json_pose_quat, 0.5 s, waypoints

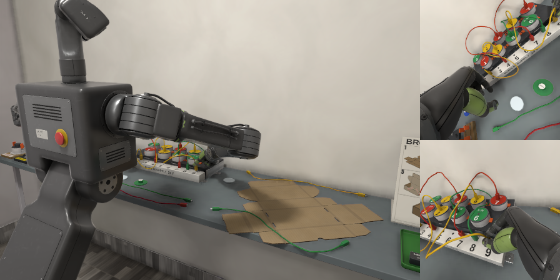R 584 -26 877, -2 76 -65, 100 3 1, 0, tips 15 34 125, 17 50 125, 6 44 72, -10 40 64, -21 39 58. L 410 266 971, 0 9 -100, -100 -1 -1, 9, tips 15 -30 124, 15 -64 125, 6 -44 74, -10 -40 66, -21 -39 60. Base. Camera -524 -746 1339, 83 49 -26, 51 -86 0
{"right": {"position": [0.584, -0.026, 0.877], "rotation": [0.295, -0.631, -0.655, -0.294], "gripper": 0.000, "thumb": [0.015, 0.034, 0.125], "index": [0.017, 0.050, 0.125], "middle": [0.006, 0.044, 0.072], "ring": [-0.010, 0.040, 0.064], "little": [-0.021, 0.039, 0.058]}, "left": {"position": [0.410, 0.266, 0.971], "rotation": [0.034, -0.712, 0.701, 0.030], "gripper": 0.009, "thumb": [0.015, -0.030, 0.124], "index": [0.015, -0.064, 0.125], "middle": [0.006, -0.044, 0.074], "ring": [-0.010, -0.040, 0.066], "little": [-0.021, -0.039, 0.060]}, "base": [0.000, 0.000, 0.000]}

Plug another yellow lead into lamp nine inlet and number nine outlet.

{"right": {"position": [0.583, -0.030, 0.859], "rotation": [0.278, -0.597, -0.687, -0.308], "thumb": [0.017, 0.055, 0.118], "index": [0.021, 0.032, 0.117], "middle": [0.006, 0.044, 0.067], "ring": [-0.009, 0.040, 0.059], "little": [-0.020, 0.039, 0.054]}}
